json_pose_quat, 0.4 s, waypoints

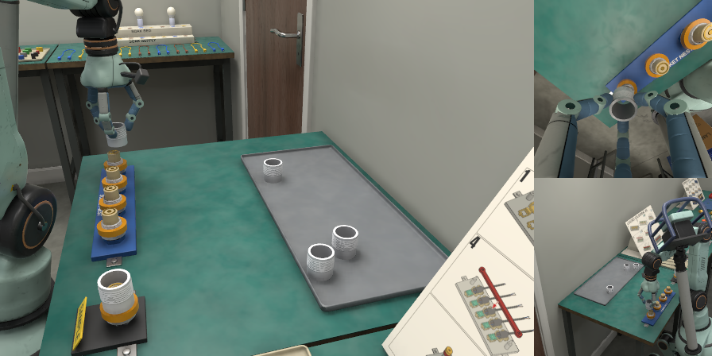R 158 212 119, 0 0 -100, -95 -32 0, 34, tips 0 -25 146, 22 13 146, -21 12 146. Base. Camera 237 -691 444, 23 86 -46, 97 -26 0
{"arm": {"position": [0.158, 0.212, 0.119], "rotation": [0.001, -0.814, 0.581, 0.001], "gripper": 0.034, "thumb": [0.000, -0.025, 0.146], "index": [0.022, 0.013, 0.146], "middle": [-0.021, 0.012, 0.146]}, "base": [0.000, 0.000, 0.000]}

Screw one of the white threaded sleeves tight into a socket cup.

{"arm": {"position": [0.149, 0.212, 0.110], "rotation": [-0.003, -0.914, 0.406, 0.007], "gripper": 0.019, "thumb": [0.000, -0.014, 0.142], "index": [0.009, 0.005, 0.140], "middle": [-0.008, 0.004, 0.140]}}
